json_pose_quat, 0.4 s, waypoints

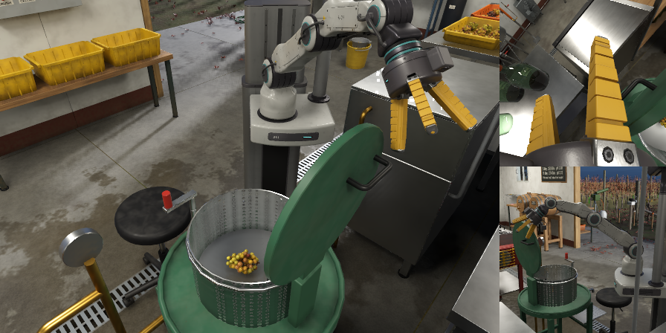R 735 206 1279, 73 22 -64, 17 -98 -14, 101. Camera 1230 -108 1598, -80 0 -60, 1 100 -1
{"arm": {"position": [0.735, 0.206, 1.279], "rotation": [0.100, -0.905, -0.048, -0.410], "gripper": 0.101}}

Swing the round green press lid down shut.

{"arm": {"position": [0.735, 0.191, 1.257], "rotation": [0.085, -0.916, -0.052, -0.389]}}
